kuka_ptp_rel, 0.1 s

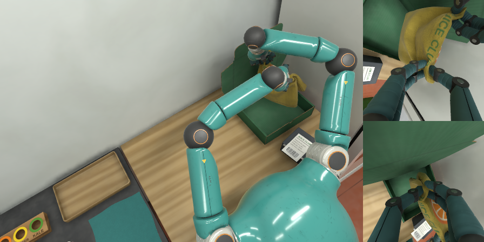R joints 158 76 -101 92 -83 112 -34, 524 -333 314, 18 -42 -89, -33 -88 35, 1, tips 0 -7 146, 12 10 147, -12 11 146. L joints 156 16 -76 73 -76 58 43, 396 -330 314, 26 -62 -74, 47 -58 66, 1, tips 0 17 144, 12 -1 147, -12 -1 145. Torso joints 366. Base. Camera -66 297 1189, 52 -19 -83, -54 -83 -15

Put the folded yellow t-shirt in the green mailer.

R: PTP_REL {A1 -0.34, A2 0.79, A3 -0.11, A4 0.41, A5 -0.48, A6 -0.36, A7 -0.40}
R: GRIP(0.0)
L: PTP_REL {A1 -0.11, A2 -1.08, A3 -0.19, A4 -1.07, A5 -0.21, A6 -0.27, A7 -0.14}
L: GRIP(0.0)
